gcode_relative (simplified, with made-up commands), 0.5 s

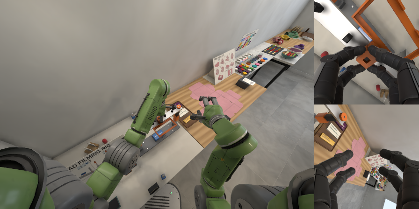R 458 -197 1250, 87 -1 -50, 50 2 87, 45, tips 18 -31 147, 18 31 147, -18 31 147, -18 -30 147. L 484 18 1080, 1 0 -100, -100 7 -1, 2, tips 19 9 144, 18 -9 144, -18 -8 143, -18 8 143. Base. Camera 109 4 1670, 63 4 -77, 7 -100 0

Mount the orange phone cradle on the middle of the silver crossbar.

T1 G91 G1 X0.0 Y0.0 Z0.0 A0.0 B0.0 C0.0 S45.6
T2 G91 G1 X-0.1 Y0.0 Z0.3 A0.0 B0.0 C0.0 S14.9
T2 M100 (thumb) 0.7 15.8 4.5
T2 M100 (index) -0.5 -20.2 7.5
T2 M100 (middle) -0.5 -19.3 7.5
T2 M100 (ring) -0.5 21.3 8.4
